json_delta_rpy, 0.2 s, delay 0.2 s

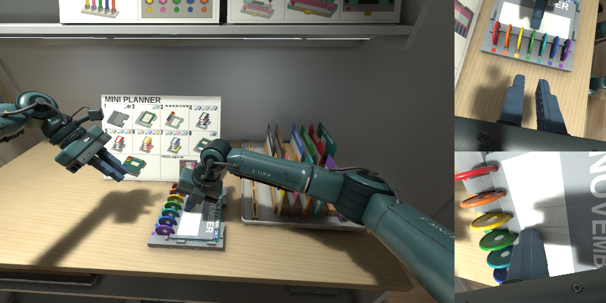R 492 63 38, 6 42 -91, -14 -90 -42, 0. L 514 221 163, -7 -58 -81, -99 14 -1, 15. Base. Head -6 35. Camera 114 -10 490, 82 -9 -57, -11 -99 0

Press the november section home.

{"right": {"position": {"x": 3.6, "y": -5.9, "z": 28.5}, "rotation": {"roll": -0.5, "pitch": -0.4, "yaw": 0.0}, "grip": 0.22}}
